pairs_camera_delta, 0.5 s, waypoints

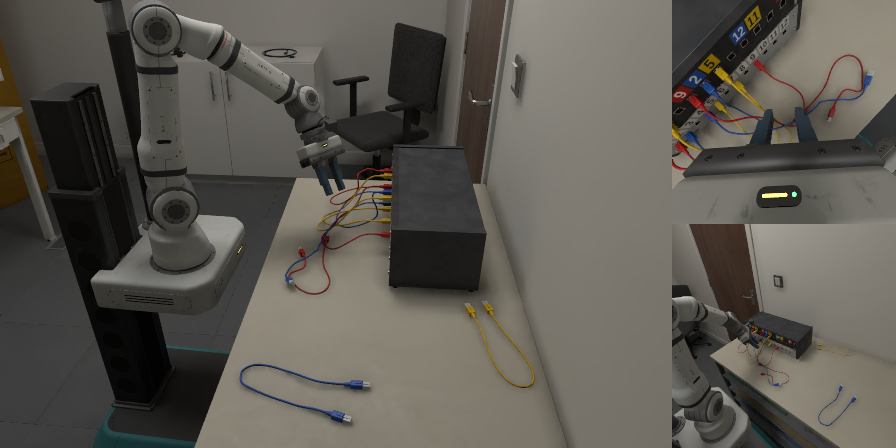R -4 -90 1327, 35 93 11, -74 35 -57, 30. Base. Camera 745, -1 -86 -51

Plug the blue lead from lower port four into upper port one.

position x=-57 y=+84 z=-108 rotation rx=+1.9 ry=+30.6 rz=+19.3 | base forward=+0 left=+0 turn_left=+0.0
